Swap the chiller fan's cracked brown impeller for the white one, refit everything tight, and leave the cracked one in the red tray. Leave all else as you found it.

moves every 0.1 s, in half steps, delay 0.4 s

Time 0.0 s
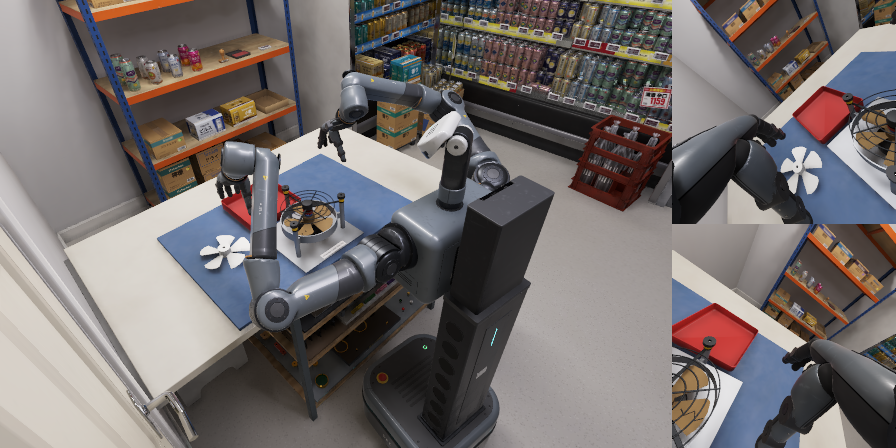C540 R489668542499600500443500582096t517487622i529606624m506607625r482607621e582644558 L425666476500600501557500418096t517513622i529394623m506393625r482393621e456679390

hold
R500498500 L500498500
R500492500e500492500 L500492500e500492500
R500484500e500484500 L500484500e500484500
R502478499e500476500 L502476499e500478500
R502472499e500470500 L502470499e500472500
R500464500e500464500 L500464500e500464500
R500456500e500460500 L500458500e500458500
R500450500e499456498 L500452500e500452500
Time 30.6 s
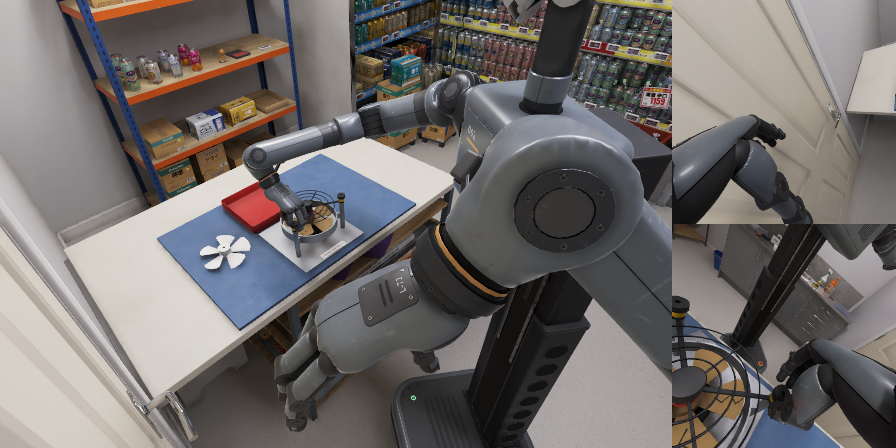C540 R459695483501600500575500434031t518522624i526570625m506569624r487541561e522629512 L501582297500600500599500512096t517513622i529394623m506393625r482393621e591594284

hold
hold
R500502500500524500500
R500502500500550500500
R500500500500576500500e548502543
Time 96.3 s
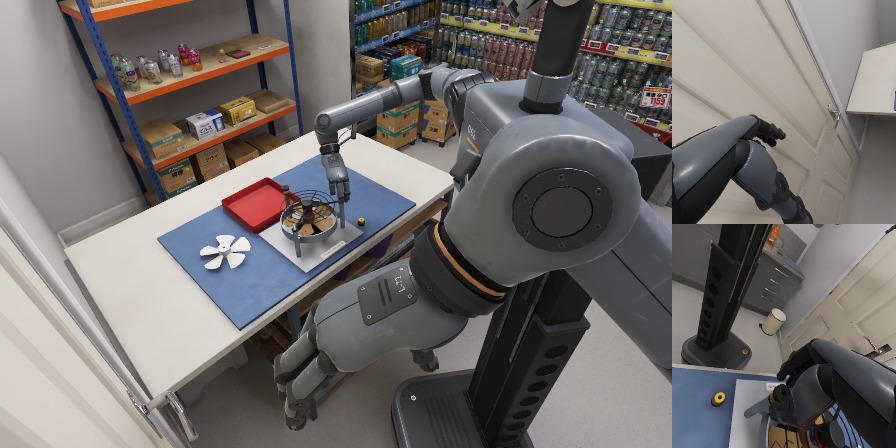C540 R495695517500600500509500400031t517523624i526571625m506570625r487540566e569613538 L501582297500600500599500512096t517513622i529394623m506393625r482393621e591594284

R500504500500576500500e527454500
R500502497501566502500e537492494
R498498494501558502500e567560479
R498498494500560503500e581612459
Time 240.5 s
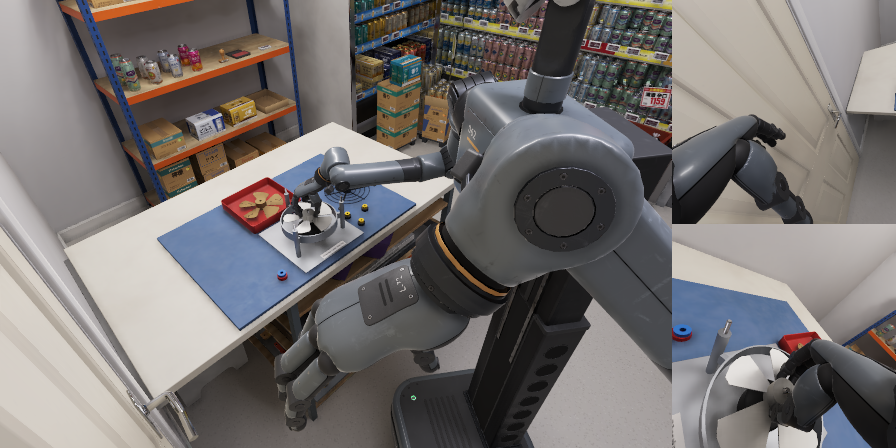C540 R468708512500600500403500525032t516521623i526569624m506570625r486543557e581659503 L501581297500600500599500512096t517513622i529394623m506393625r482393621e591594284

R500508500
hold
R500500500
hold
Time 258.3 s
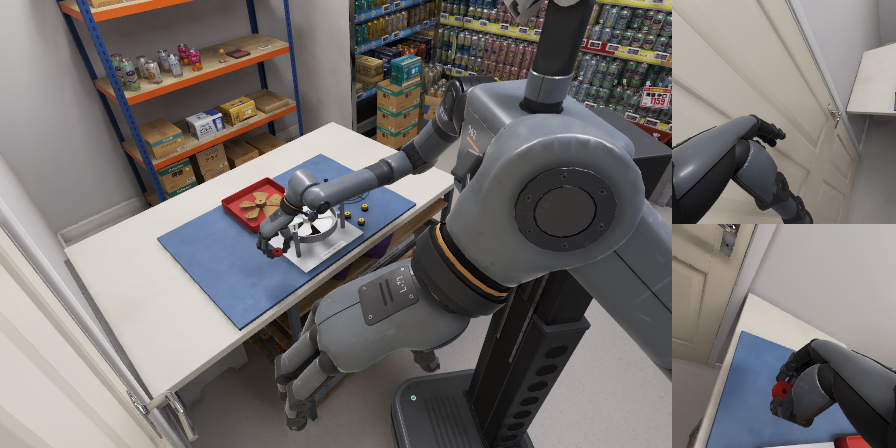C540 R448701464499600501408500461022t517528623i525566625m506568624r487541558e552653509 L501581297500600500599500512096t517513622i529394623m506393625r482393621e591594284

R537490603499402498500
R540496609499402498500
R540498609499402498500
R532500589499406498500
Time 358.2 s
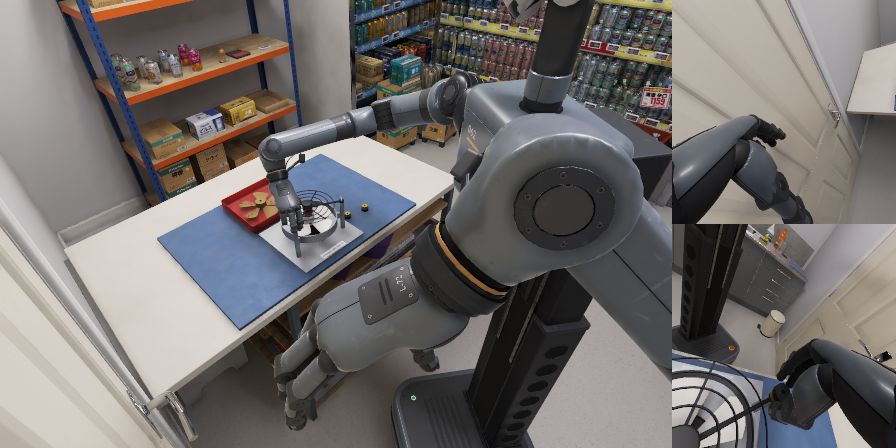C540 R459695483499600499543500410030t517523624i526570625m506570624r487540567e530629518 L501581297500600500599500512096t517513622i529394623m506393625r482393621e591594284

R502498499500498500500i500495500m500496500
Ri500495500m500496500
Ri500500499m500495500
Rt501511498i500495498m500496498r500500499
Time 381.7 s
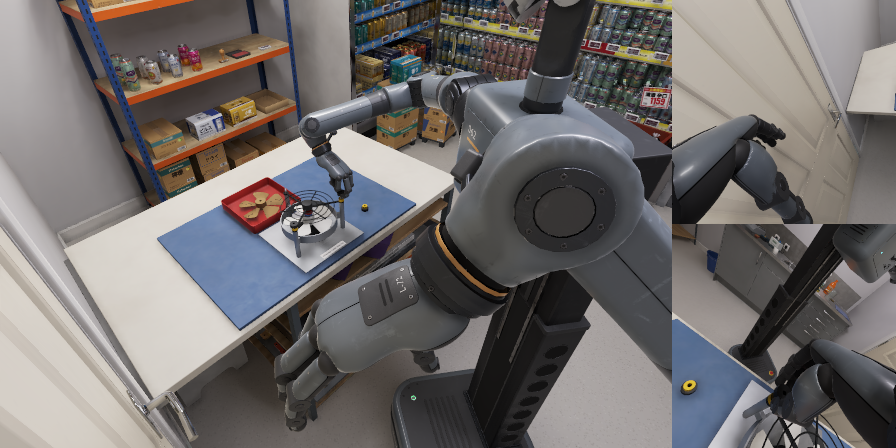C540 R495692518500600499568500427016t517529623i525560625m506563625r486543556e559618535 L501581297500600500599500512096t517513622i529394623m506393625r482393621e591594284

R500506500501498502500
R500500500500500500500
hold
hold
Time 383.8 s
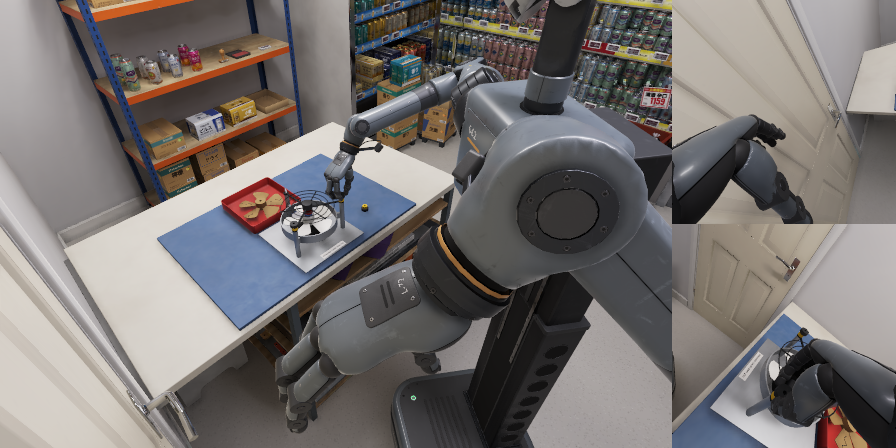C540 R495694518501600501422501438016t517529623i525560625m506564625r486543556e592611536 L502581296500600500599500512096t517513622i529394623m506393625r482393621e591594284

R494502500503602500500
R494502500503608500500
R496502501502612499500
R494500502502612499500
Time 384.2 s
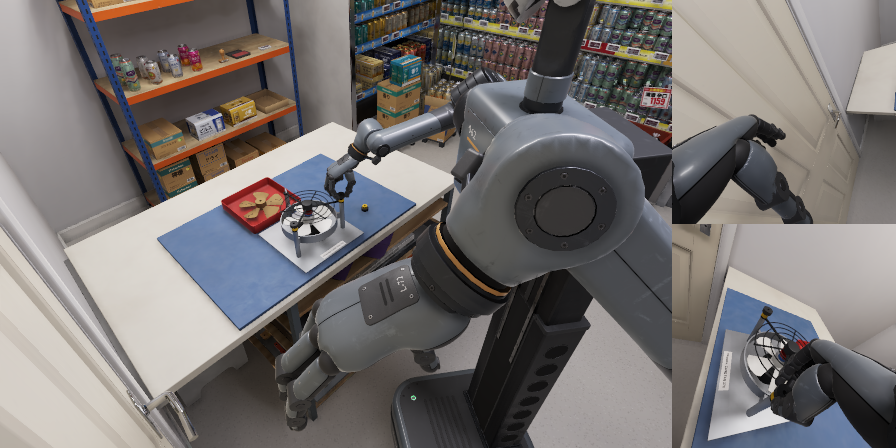C540 R495694518500600499400500495016t517529623i525561625m506564625r486543556e605624527 L501581297500600500599500512096t517513622i529394623m506393625r482393621e591594284

R495500504502612499500
R497500503502600499500e414560429
R497500500500578497500t501513496
R497500500500550497500t501506499i500498499m500497499
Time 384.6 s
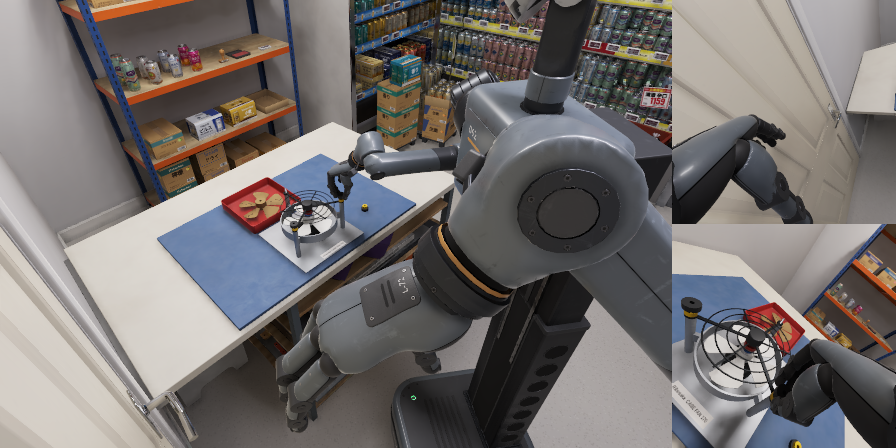C540 R495694518499600499421500561016t517529624i525561625m506563625r486543556e605651504 L502581296500600500599500512096t517513622i529394623m506393625r482393621e591594284

R499500498t501500500i500501500m500499500
R499500498502504499500t501499500m500501500
Rt501499500i500502500m500502500
Rt500498500i500503500m500502500
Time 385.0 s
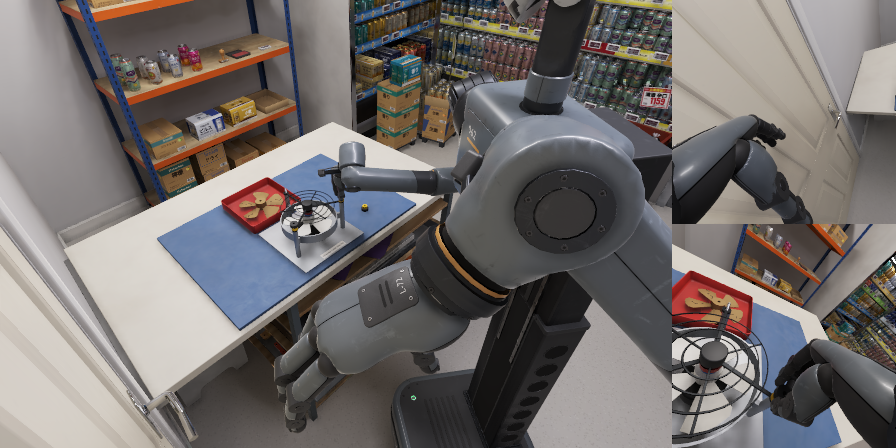C540 R495695518499600499485501599016t516528624i525560625m506563624r486543556e589664488 L501581296500600500599500512096t517513622i529394623m506393625r482393621e591594284

Rt500497500i500504500m500503500
Rt500495500i501509500m500506500r500499504
Rt500498500m500504500r500499505
Rr500500506
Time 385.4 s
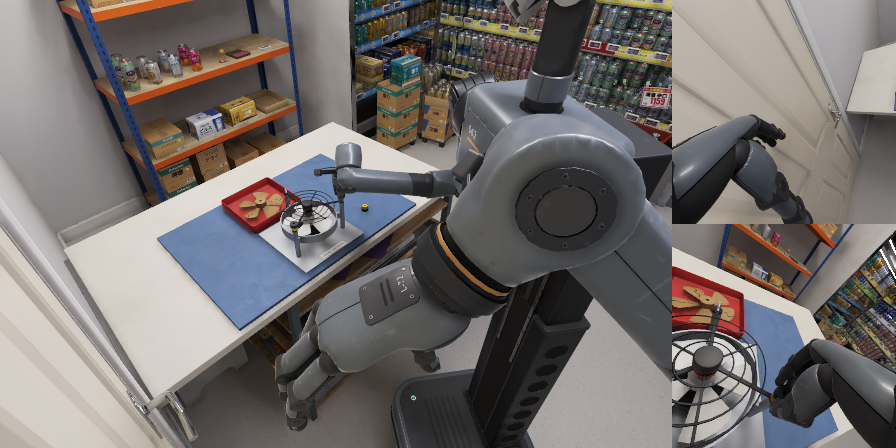C540 R495695518500600500490500600020t517526624i525562625m506565625r486543556e586666486 L501581297500600500599500512096t517513622i529394623m506393625r482393621e591594284

Ri500501500m500501500r500499505
Rr500499505
hold
hold
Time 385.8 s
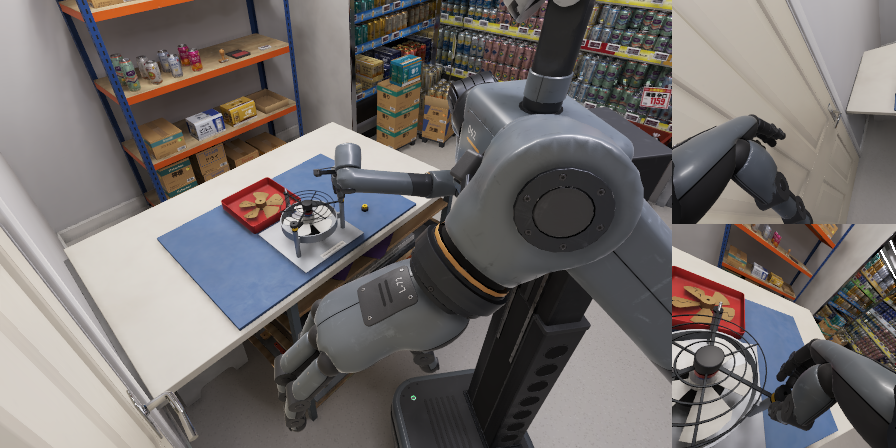C540 R495695518500600500490500599031t517523624i526570625m506570625r487541560e586666486 L501581297500600500599500512096t517513622i529394623m506393625r482393621e591594284

R503500500500476500500
R507500502500446500500
R505500503500418500500e577454560
R501498502500400500500
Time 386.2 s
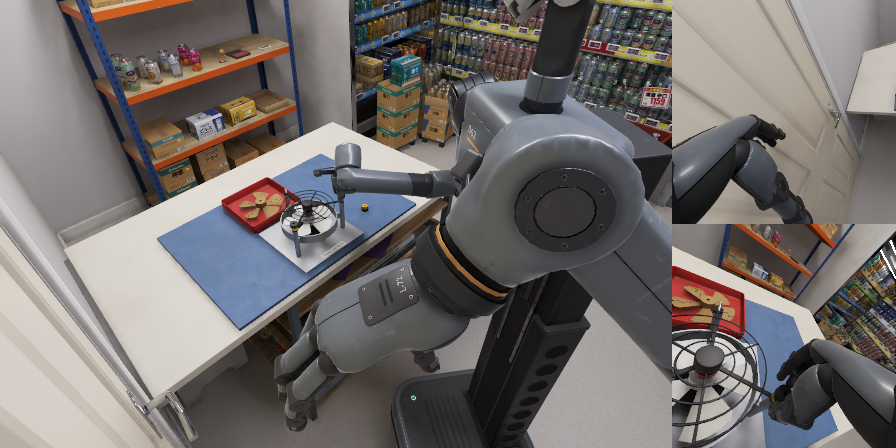C540 R495695518500600500490500599031t517523624i526570625m506570625r487541566e586666486 L501581297500600500599500512096t517513622i529394623m506393625r482393621e591594284

R500498500498390501500e575420589
R499500498498388501500
R499500496498388501500
R500498497497390503500e502368615
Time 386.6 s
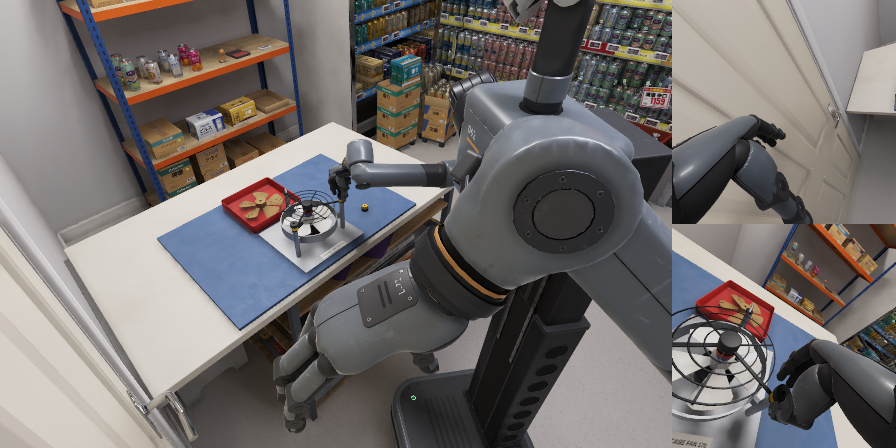C540 R496695519501600500447500585031t517523624i526570625m506571625r487541566e596661493 L501581296500600501599500512096t517513622i529394623m506393625r482393621e591594284

R502498499497402503500
R502498499498414501500
R500500500498420501500
R501500502498422501500e435426544
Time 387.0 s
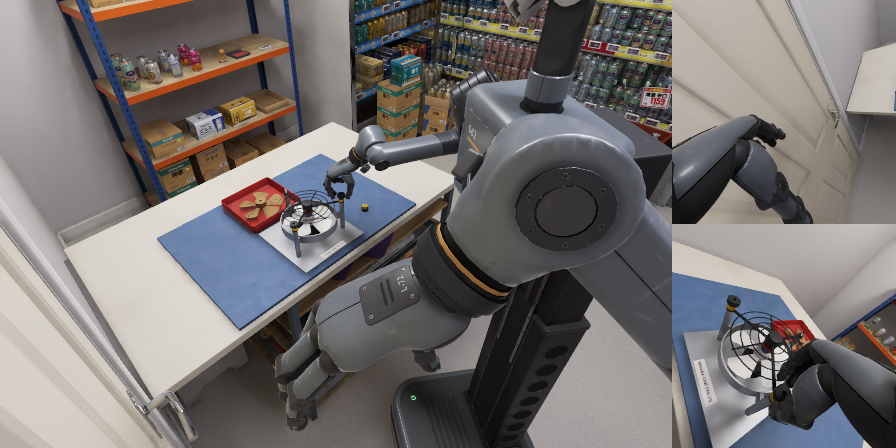C540 R495695518501600500402501518031t517523624i526570625m506571625r487541566e607641513 L501581297500600500599500512096t517513622i529394623m506393625r482393621e591594284

R500498503498422501500
R500496500498414501500
R500496500498402501500
R501498502498392501500
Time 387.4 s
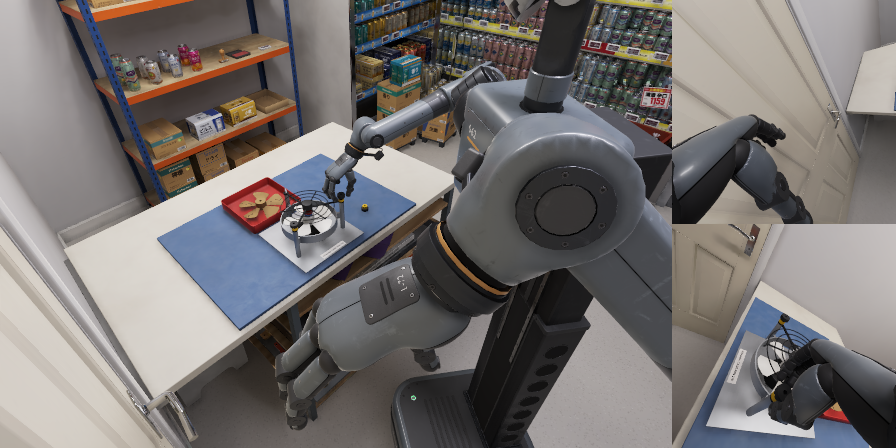C540 R495694518500600501411501454031t517523624i526570625m506571625r487541566e599614533 L501581297499600500599500512096t517513622i529394623m506393625r482393621e591594284

R498498501498388501500
R498498501499388498500e404514496
R498496501500388500500
R500496503500398500500t500506500i499494500m500495500
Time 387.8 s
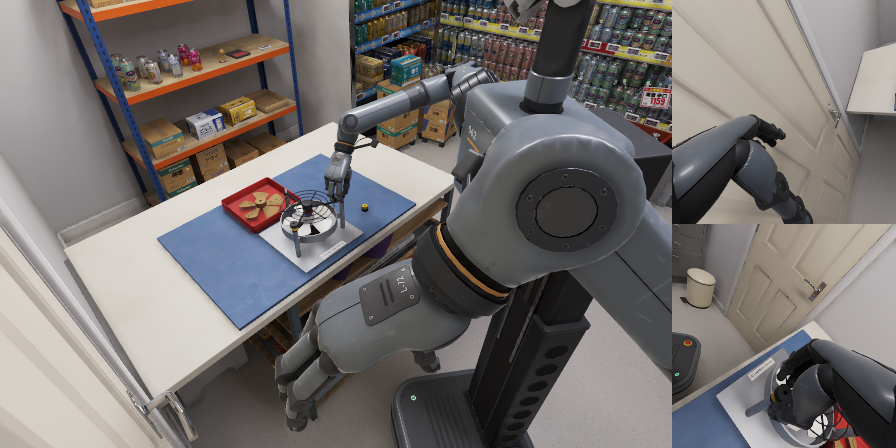C540 R495695518500600501459500409031t517523624i526570625m506571625r487541566e586614537 L502581297499600500599500512096t517513622i529394623m506393625r482393621e591594284

R501498502502416499500
R501498502502444499500t500503500i499494500m500494500
R500498500502474499500t500500499i499494500m500494500
Ri499494500m500494500
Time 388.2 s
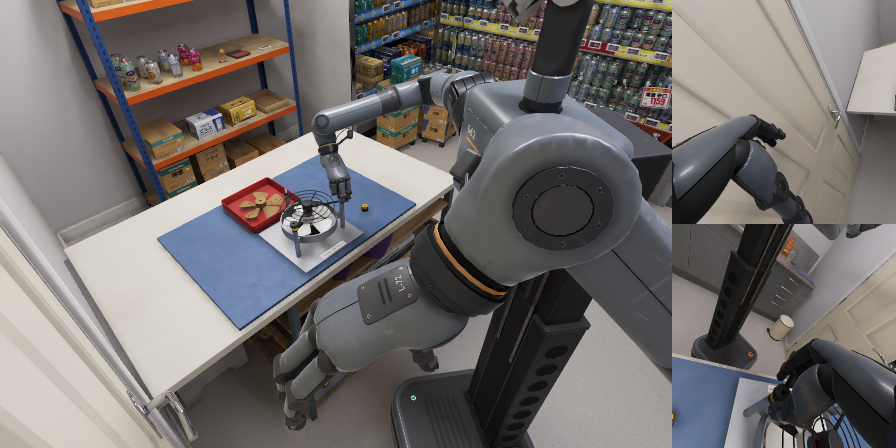C540 R495695517499600500540500408031t517523624i526570625m506570625r487541566e567618536 L501581297500600500599500512096t517513622i529394623m506393625r482393621e591594284

Ri499494500m500494500
R500498500500510500500t500504499i500497499m500499499
R498500501500534500500t501511498i500495498m500497498r500500499
R498500501500564500500t501518496i499493497m500494497r500500497e536486511
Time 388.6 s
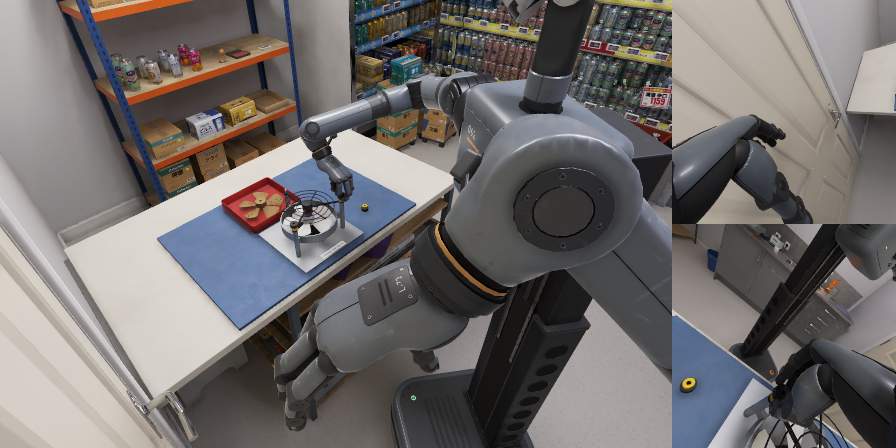C540 R495695517500600500568500427021t517525624i525562625m506563625r487541566e558620535 L501581297500600500599500512096t517513622i529394623m506393625r482393621e591594284

R499500498500590500500t502520495i499490497m500492497
R500500497500604500500i499489496m500491496r500500497
R500500497500610500500r500500497
R500500500500610500500
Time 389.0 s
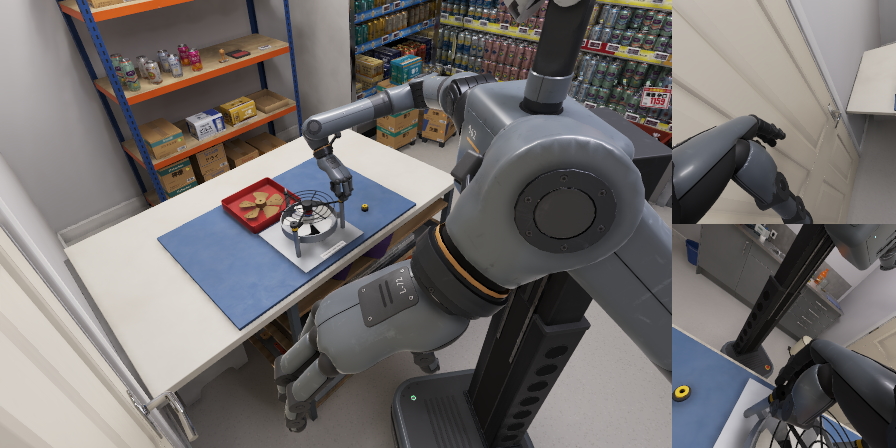C540 R495695517500600500554500416018t517526623i525561625m506561625r487541566e560620535 L501582296500600500599500512096t517513622i529394623m506393625r482393621e591594284

R500502500500610500500r500500497
R501502502502604499500
R503502503500592500500r500501497
R501502502500582500500e555492489
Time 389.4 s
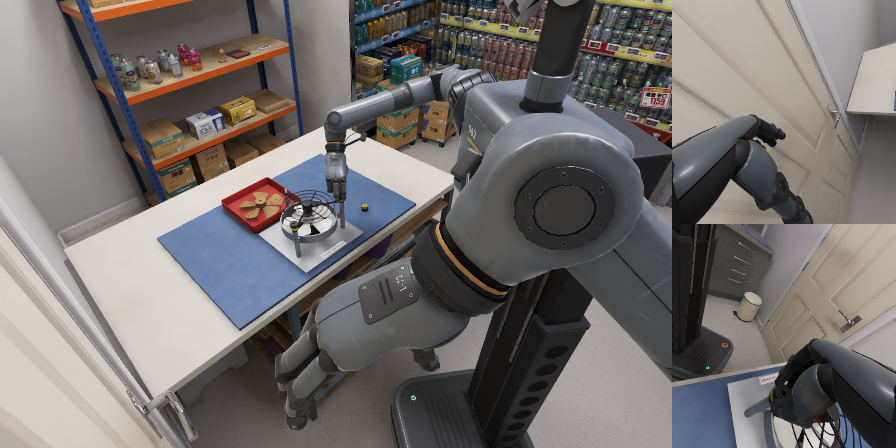C540 R495695518500600500479500402016t516527623i525560625m506560624r487541562e575615537 L501581297500600500599500512096t517513622i529394623m506393625r482393621e591594284

R501502502500576500500e560532477
R500502500500576500500t503518495r500501499e564572460
R500500500500574500500
R500500500503584500500
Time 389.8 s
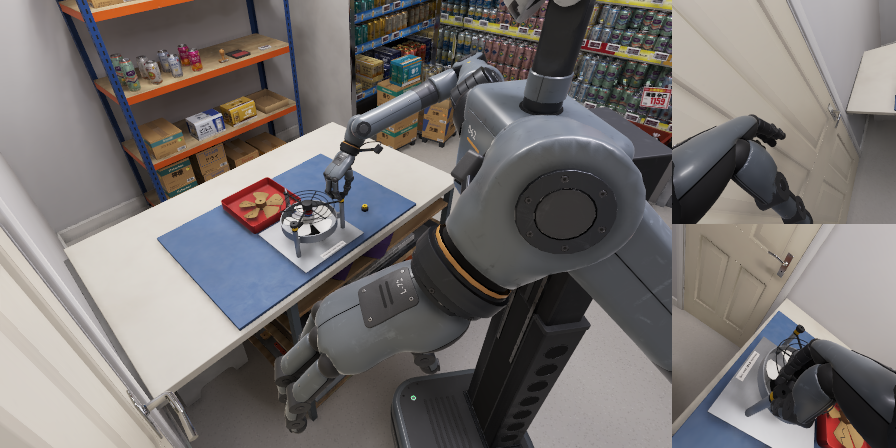C540 R495694518500600500419500442016t516528623i525561625m506561624r487541558e591609537 L501582296500600500599500512096t517513622i529394623m506393625r482393621e591594284

R498500501503600500500
R498500501502608499500
R498498501502610499500
R500498503502612499500
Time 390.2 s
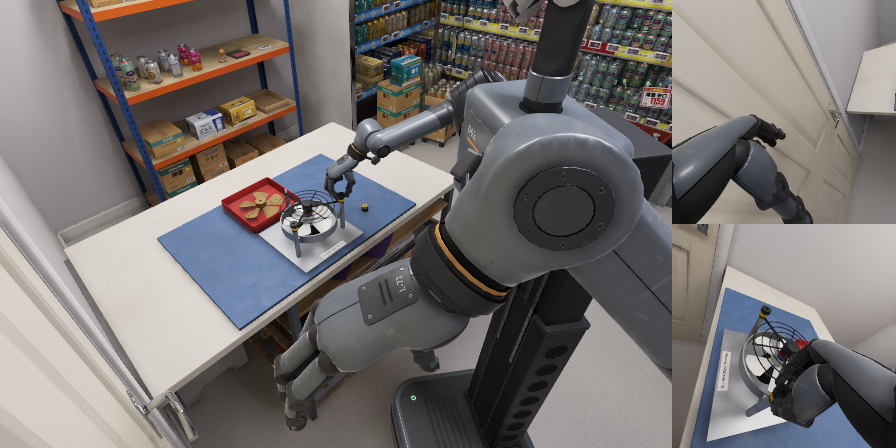C540 R495694519500600499400500495016t517528623i525561625m506561624r486542557e604621529 L501581297500600500599500512096t517513622i529394623m506393625r482393621e591594284

R500498503502612499500
R501498502502598499500
R500498500502578499500t502517495m500493497
R500498500502548499500t501508498i500495499m500496499e452522473
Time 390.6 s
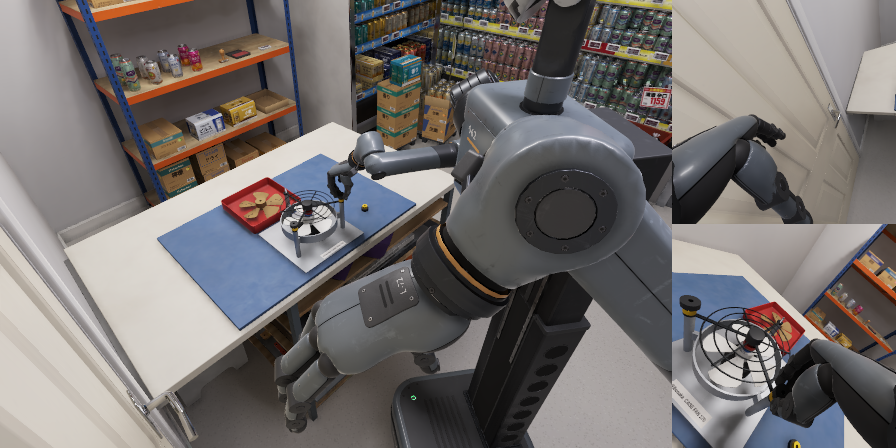C540 R495695519500600499421500561016t517528623i525561625m506561624r486542557e605649506 L501581296500600500599500512096t517513622i529394623m506393625r482393621e591594284

R500498500500520500500t500499500i500501500m500499500
Rm500501500
Rt500499500i500502500
Rt500499500i500502500m500502500
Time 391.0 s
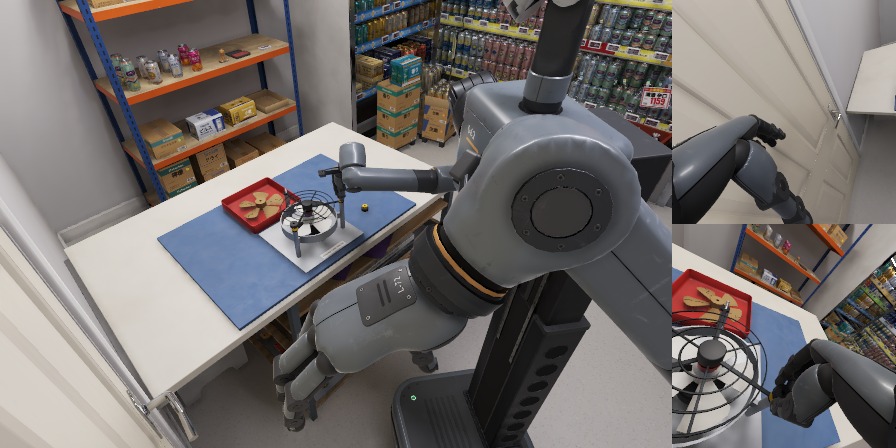C540 R496695518500600500486500599016t517528624i525561625m506561624r486542557e589664490 L501581297500600500599500512096t517513622i529394623m506393625r482393621e591594284

Rt500497500i500503500m500503500
Rt500495499i501508499m500509499r500499504
Rt500497500r500498506
Rt500501500i500504500m500505500r500498507
Rt500502500r500499505
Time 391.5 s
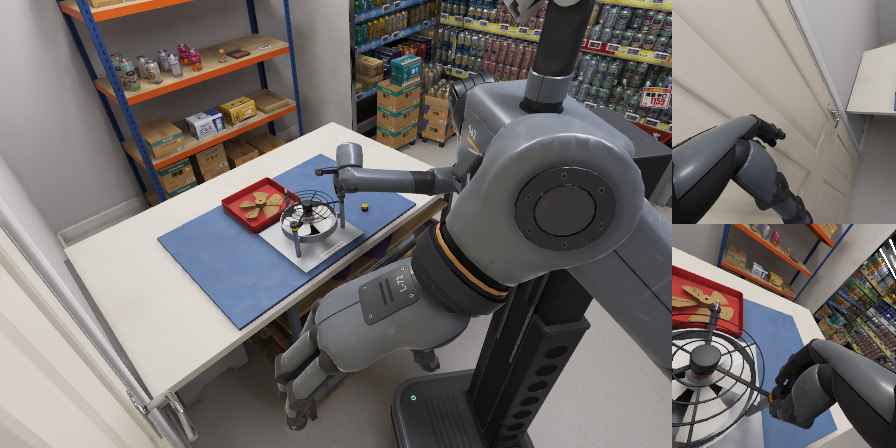C540 R496695519499600500490500600021t517525624i525563625m506562625r486542557e587665489 L501581297500600500599500512096t517513622i529394623m506393625r482393621e591594284

Rr500500503
Rr500500502
hold
Rr500500501
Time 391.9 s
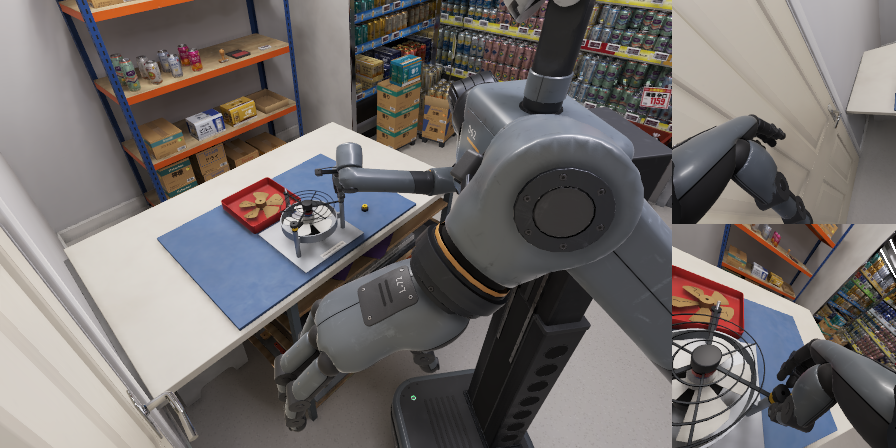C540 R496695518500600500490500599032t517522623i526571624m506571624r487540563e587665489 L501581297500600500599500512096t517513622i529394623m506393625r482393621e591594284

hold
R500500500500484500500
R500500500500460500500
R501500502500432500500
R502500499500406500500e578440570
R502498499500392500500
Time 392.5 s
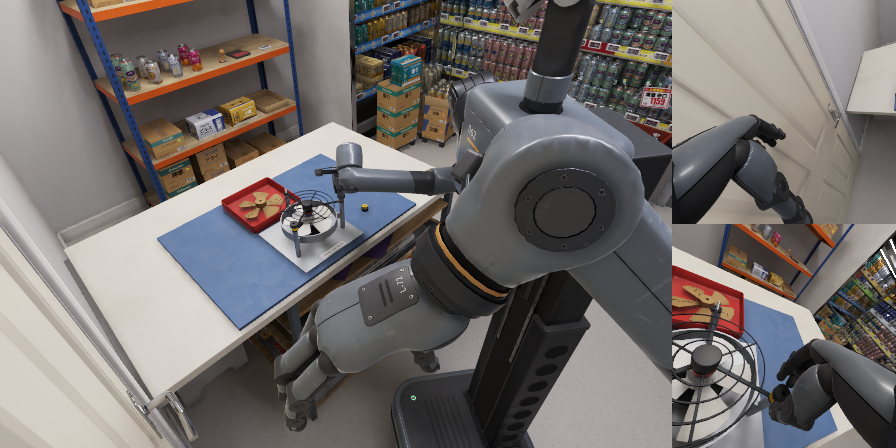C540 R496695518500600500490500599031t517523623i526570625m506571625r487540566e587665489 L501581297500600500599500512096t517513622i529394623m506393625r482393621e591594284

R502498499498390501500
R499500498497388503500e539392599
R497500497497390503500
R500498497498398501500
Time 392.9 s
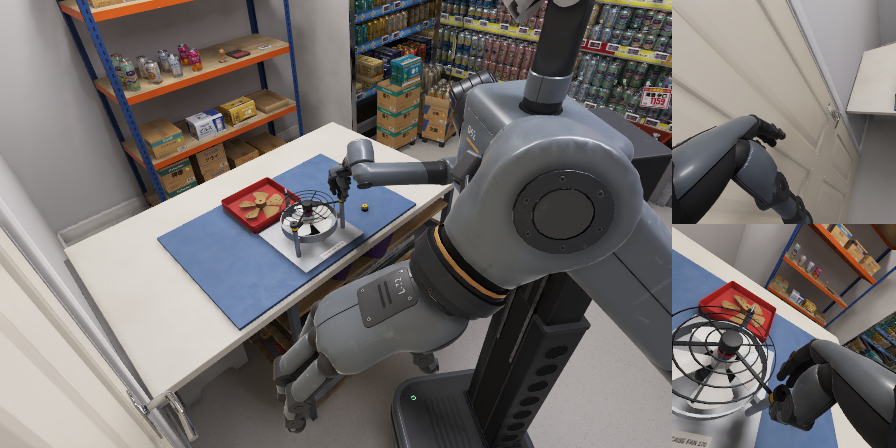C540 R495695519501600500445500583031t517523623i526570625m506571625r487540567e599657498 L501582296500600500599500512096t517513622i529394623m506393625r482393621e591594284

R502498499498412501500
R500500500498422501500e442390567
R501500502498424501500e442426543
R501498502498422501500
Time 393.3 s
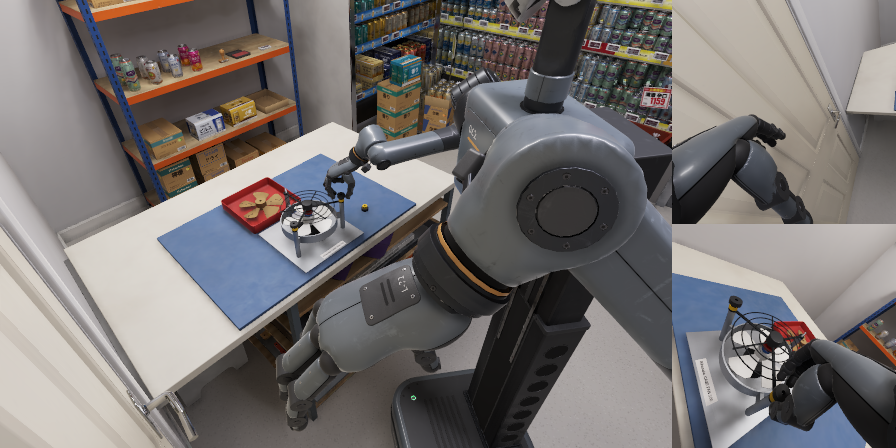C540 R495695519501600500401501516031t517523623i526570625m506571625r487540567e607635519 L502581297500600500599500512096t517513622i529394623m506393625r482393621e591594284

R500498500498420501500
R500498500498408501500
R503498500497394500500
R500496500497388500500
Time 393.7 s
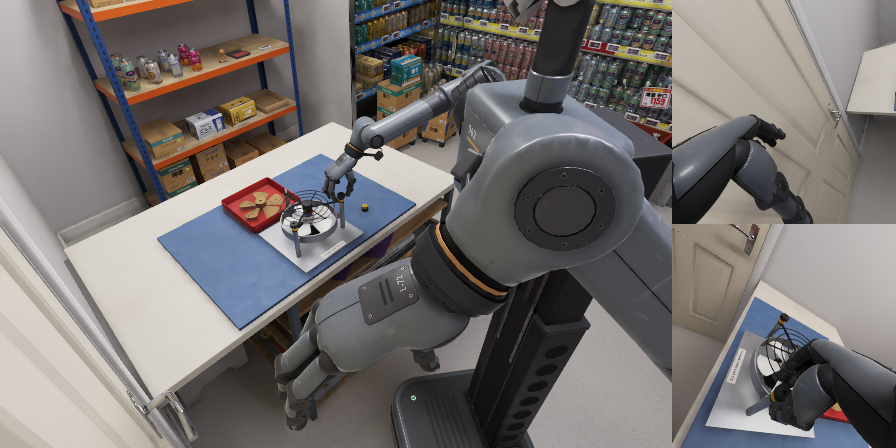C540 R495695518500600501411501455031t517523623i526570625m506571625r487540567e597612534 L501581297500600500599500512096t517513622i529394623m506393625r482393621e591594284

R498496501500388500500
R500498503500388500500
R501498502500392500500t500501500i500497500m500498500e413508491
R500496500500406500500t500504500i499494500m500495500
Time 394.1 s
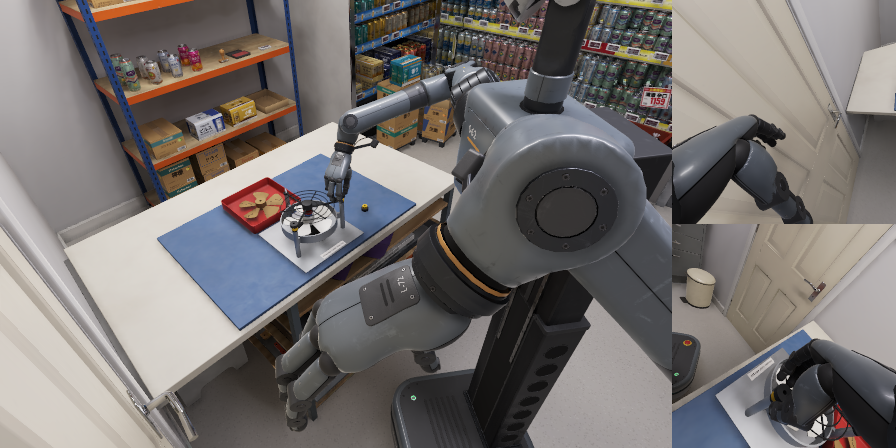C540 R495695518500600501460500409031t517523623i526570625m506571625r487540567e584614537 L502581297499600500599500512096t517513622i529394623m506393625r482393621e591594284

R500496503502428499500i499494500m500495500
R501498502500458497500t500499500i499494500m500495500
Ri499494500m500495500
Ri499493500m500495500
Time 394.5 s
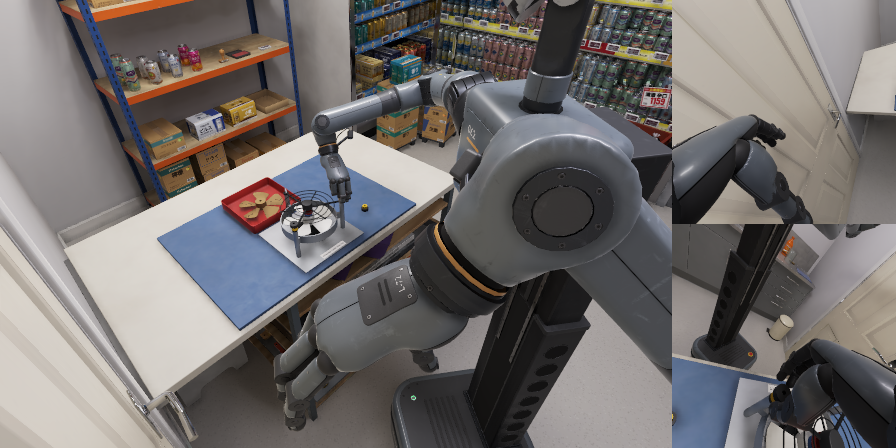C540 R495695517499600500540500408030t517524623i526570625m506570625r487540567e565618536 L501581297500600500599500512096t517513622i529394623m506393625r482393621e591594284

R500500500501504502500i500498499m500495500
R499500498501524502500m500495500
R497500500500548500500t500501500i500498499m500499500
R498500501500576500500t500507499i499493499m500498498r500500499
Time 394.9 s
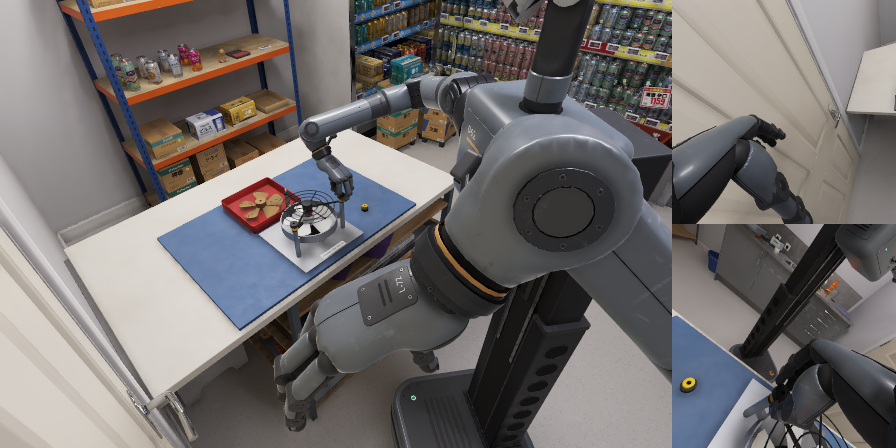C540 R495695517500600499569499427023t517524623i525562625m506564625r487540567e558619535 L501581297500600500599500512096t517513622i529394623m506393625r482393621e591594284

R500502500500600500500t501512498i499491498m500495497r500500497
R500500500500610500500t501516496i499489496m500492496
R498500501499612498500t502517496r500500497
R498502501499612498500i499490496m500491496r500500497
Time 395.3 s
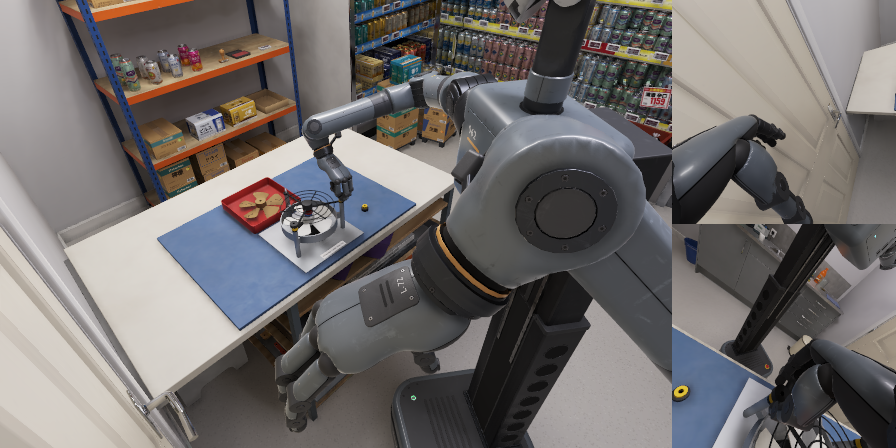C540 R495695517500600500555500416021t517523623i525561625m506560625r487540567e561619536 L501581296500600500599500512096t517513622i529394623m506393625r482393621e591594284

R500502503502610499500i499490497r500500497
R501502504502600499500r500500497e568456499
R503504503500586500500t503516496r500500497e556474494
R503504503500578500500e558510484
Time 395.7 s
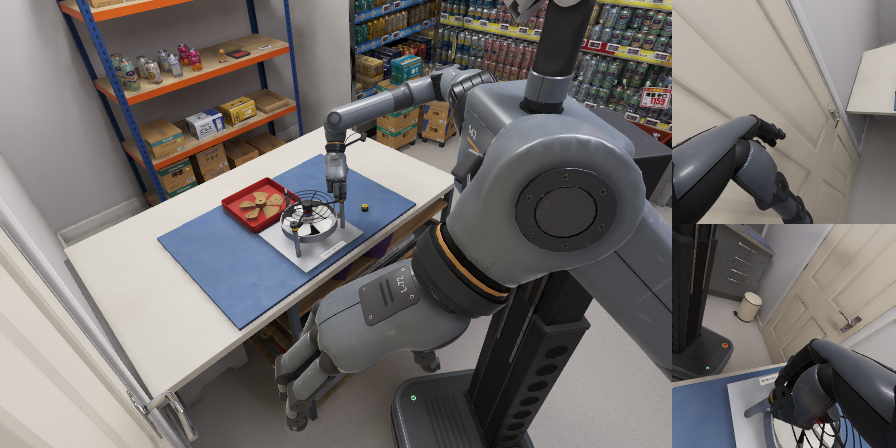C540 R495695517500600500479500402017t516526623i525558624m506560624r487540563e578615537 L502581297500600500599500512096t517513622i529394623m506393625r482393621e591594284

R503502503500576500500i499489496r500501498e565556468
R501502502501576502500
R501500502501580502500
R501500502502592499500t503516496r500501499
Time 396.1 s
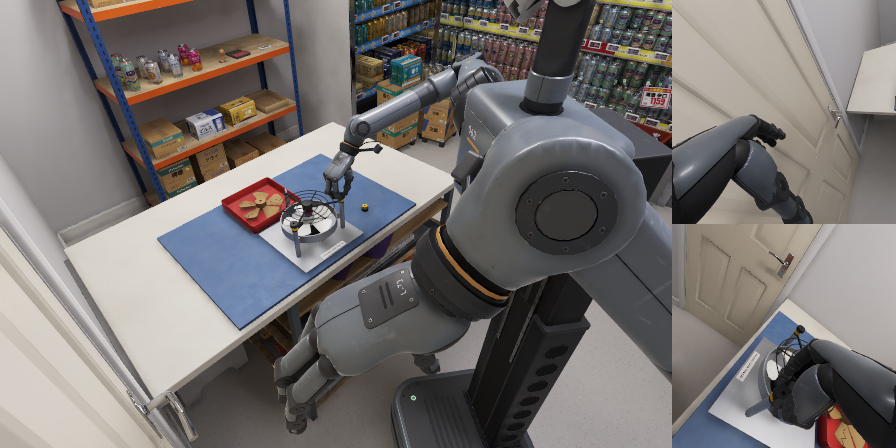C540 R494694518501600500419501441016t516527623i525559625m506561624r487540560e592608536 L501582296500600501599500512096t517513622i529394623m506393625r482393621e591594284

R500500503502604499500
R500500503503610500500
R501500502502614499500
R501500502502612499500
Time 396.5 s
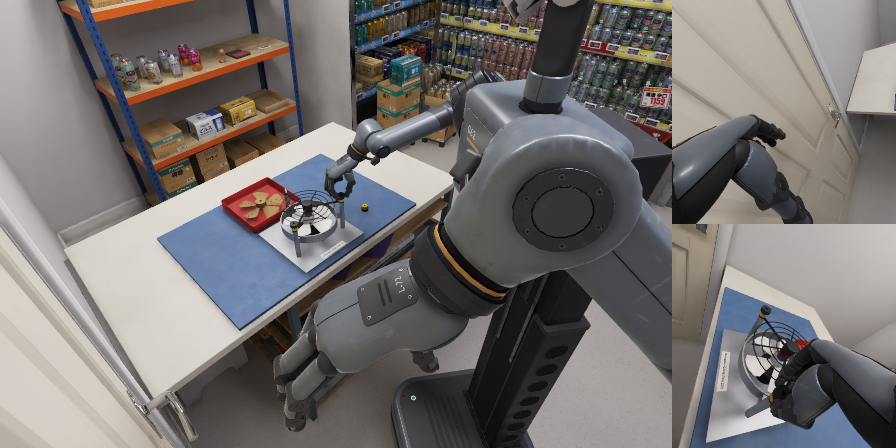C540 R495694518500600499400500496017t516527623i525559625m506561624r487541558e605625526 L501581297500600500599500512096t517513622i529394623m506393625r482393621e591594284

R501500502502608499500
R503498500502588499500
R503498500500564497500t501512497i499492498m500495498e439532461
R502498499500534497500t500503499i500498499m500498499
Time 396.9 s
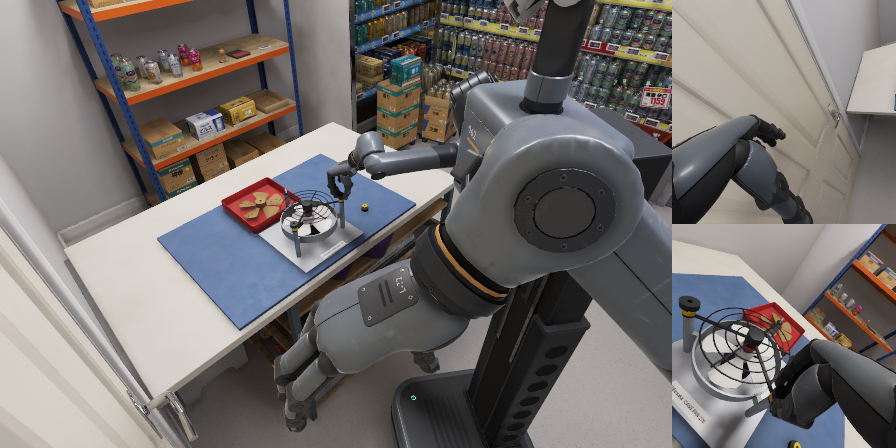C540 R495695519499600499421500561017t517526623i525559625m506560624r487542557e603652504 L501581296500600500599500512096t517513622i529394623m506393625r482393621e591594284

Rt500499500i500501500m500501500
Rt501499500i500502500m500501500
R502500499500500500500t501498500i500502500m500502500
R502500499t500498500i500502500m500502500
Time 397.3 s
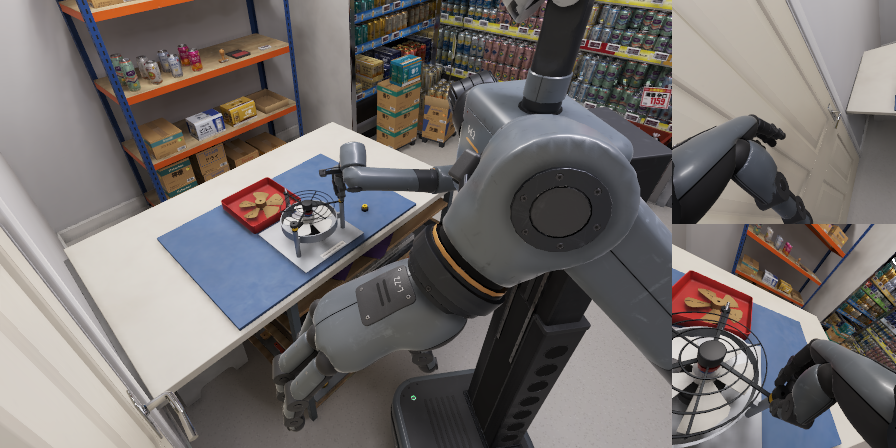C540 R496695519499600500485500599017t517526623i525559625m506560624r487542557e589664490 L501582297500600500599500512096t517513622i529394623m506393625r482393621e591594284

Rt500495500i501508500m500508500r500499502
Rt500497500i501511499r500499505
Rt499500500i501508499r500498506
Rt500502500i500503500r500499506
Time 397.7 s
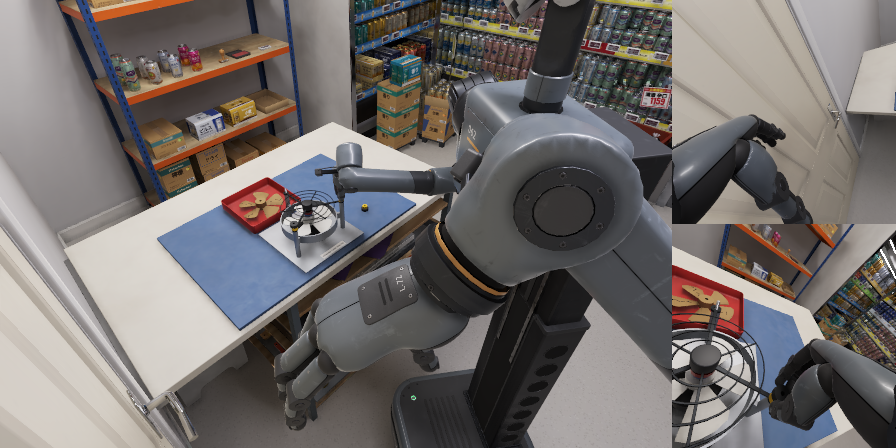C540 R496695519500600500490500599021t517524624i525561625m506562625r487542557e587665489 L501581297500600500599500512096t517513622i529394623m506393625r482393621e591594284

Rr500500505
Rt500502500i500499500r500500503
Rt500501500
Rr500500501
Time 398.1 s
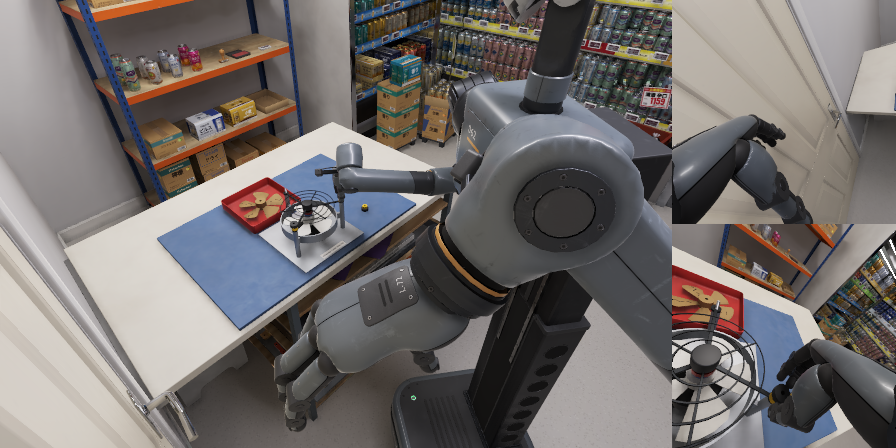C540 R496695518500600500490500600033t517521623i526571624m506570625r487541561e587665489 L501581297500600500599500512096t517513622i529394623m506393625r482393621e591594284

hold
R500500500500494500500
R500500500500472500500
R500500500500446500500
R500498500500418500500e570452561
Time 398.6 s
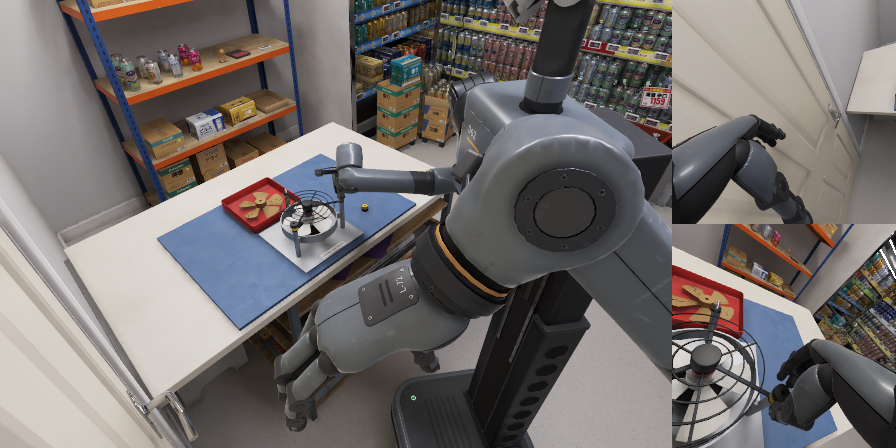C540 R496695518500600500490500599031t517523623i526570625m506570625r487540566e587665489 L501581297500600500599500512096t517513622i529394623m506393625r482393621e591594284

R500498500500398500500
R502498499498390501500
R500500497498388501500e552398596
R497500497498390501500
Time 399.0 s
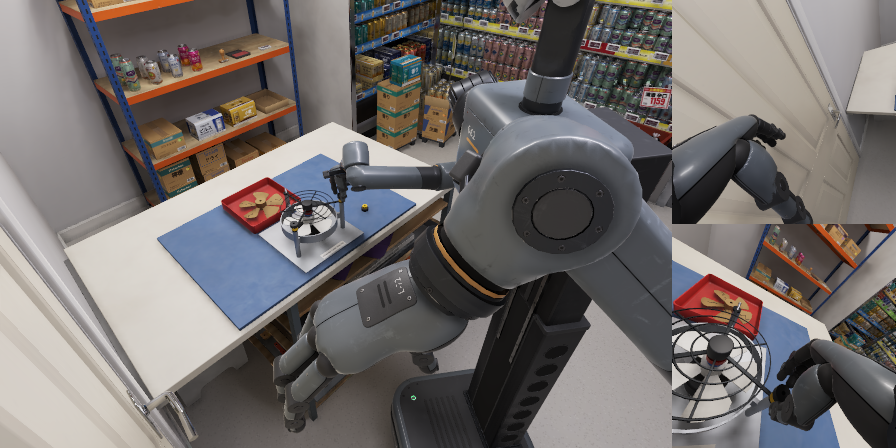C540 R495695518500600500462500592031t517523623i526570625m506570625r487540567e592662493 L501582296500600500599500512096t517513622i529394623m506393625r482393621e591594284

R499500498497392503500
R502498499497406503500
R502498499498420501500
R500500500498426501500e437400558
